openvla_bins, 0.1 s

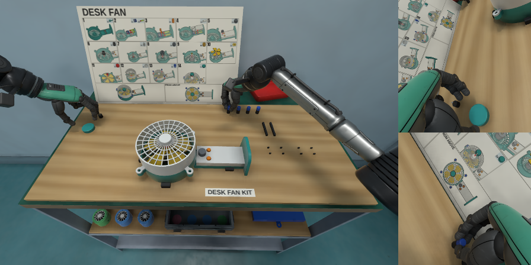R 110 -94 649, 0 66 75, -48 -65 58, 6, tips 15 35 124, 24 55 125, 6 57 125, -10 40 65, -21 39 58. L -380 -45 584, 0 66 75, -87 37 -32, 51, tips 14 -14 125, 23 -80 126, 6 -80 126, -10 -40 66, -22 -39 59. Base. Head 0 40. Camera 469, 0 -66 -75

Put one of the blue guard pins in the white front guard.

125 125 120 128 128 128 0 128 128 129 128 128 128 128 128 128 128 128 127 128 128 128 128 128 128 128 128 128 135 128 128 128 128 128 128 128 128 128 128 128 128 128 128 128 128 128 128 128 128
